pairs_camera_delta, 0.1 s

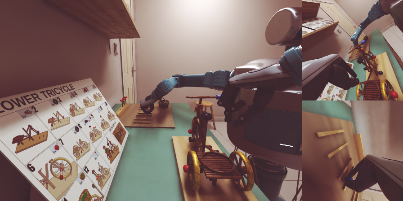R -22 69 890, 5 65 76, -100 0 7, 2, tips 15 33 124, 16 57 125, 6 44 71. L 187 43 322, -18 89 41, 50 44 -75, 0, tips 15 -37 124, 16 -57 126, 6 -44 74. Base. Camera 1121, -1 -97 -25

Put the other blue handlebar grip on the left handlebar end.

R: position x=+0 y=-12 z=-4 grip=-2 thumb thumb_x=+1 thumb_y=+11 thumb_z=-3 index index_x=+1 index_y=-10 index_z=-4 middle middle_x=+0 middle_y=+0 middle_z=-2 | L: thumb thumb_x=+0 thumb_y=+0 thumb_z=+0 index index_x=+0 index_y=+0 index_z=-1 middle middle_x=+0 middle_y=+0 middle_z=-1 | base forward=+0 left=+0 turn_left=+0.0
